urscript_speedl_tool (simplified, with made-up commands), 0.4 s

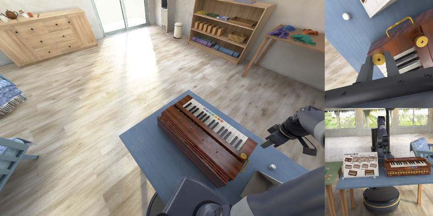R 506 555 222, 1 100 0, -89 1 -45, 26. Base. Camera 775, 0 78 63, 100 0 0

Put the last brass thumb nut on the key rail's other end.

speedl(in_tool([-0.247, 0.117, 0.000, 0.01, 0.00, -0.93]), a=5)
rq_move(255)
set_base([0.000, 0.000, 0.000])
